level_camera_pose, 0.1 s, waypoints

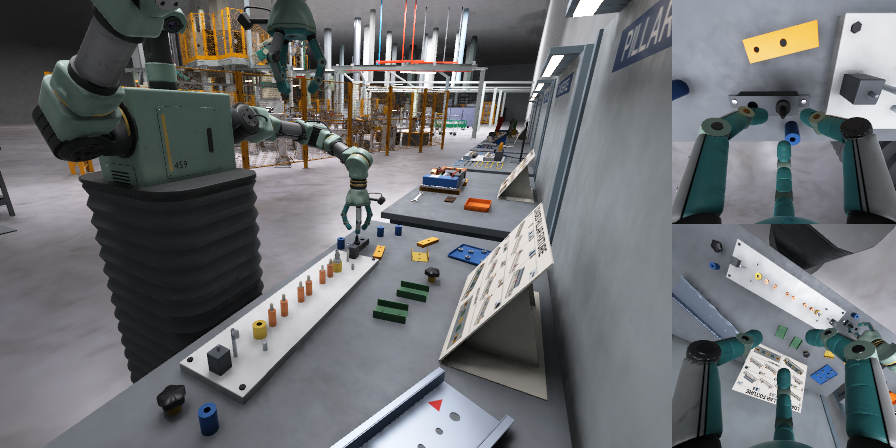R -87 -48 720, 0 100 0, 48 0 88, 57, tips 0 -36 146, 32 18 146, -32 18 146. L 79 403 1116, 0 100 0, 2 0 -100, 43, tips 0 29 146, 26 -15 147, -26 -15 146. Base. Camera 492, 0 33 94, 100 -1 0
R478488430500600500548500588057t500500500i500500500m500500500 L520601529500600500502500400043t500500500i500500500m500500500 B500500500

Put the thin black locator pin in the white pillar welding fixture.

L520608529500600500502500400029t500493501i492504500m505503501
